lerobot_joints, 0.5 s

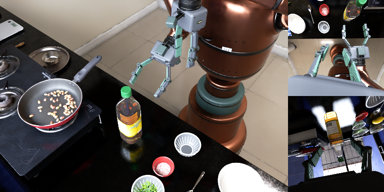R joints 138 40 -121 112 -125 55 -63, 668 -39 207, 86 4 -51, -5 100 0, 109. L joints 121 48 -73 85 120 -105 -127, 587 71 363, 0 0 -100, -27 -96 0, 56. Torso joints 339. Camera 1183 440 924, -49 -46 -74, -66 75 -3
{"right_j1.pos": 137.8, "right_j2.pos": 40.1, "right_j3.pos": -120.5, "right_j4.pos": 111.8, "right_j5.pos": -125.2, "right_j6.pos": 54.7, "right_j7.pos": -63.0, "right_grip.pos": 79, "left_j1.pos": 121.0, "left_j2.pos": 48.1, "left_j3.pos": -73.0, "left_j4.pos": 85.5, "left_j5.pos": 119.8, "left_j6.pos": -104.5, "left_j7.pos": -127.2, "left_grip.pos": 41, "t1.pos": 339.5}

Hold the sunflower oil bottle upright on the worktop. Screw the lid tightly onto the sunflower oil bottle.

{"right_j1.pos": 138.1, "right_j2.pos": 40.2, "right_j3.pos": -120.4, "right_j4.pos": 111.9, "right_j5.pos": -124.6, "right_j6.pos": 54.9, "right_j7.pos": -63.2, "right_grip.pos": 79, "left_j1.pos": 121.0, "left_j2.pos": 48.1, "left_j3.pos": -73.0, "left_j4.pos": 85.5, "left_j5.pos": 119.7, "left_j6.pos": -104.5, "left_j7.pos": -127.2, "left_grip.pos": 41, "t1.pos": 339.4}
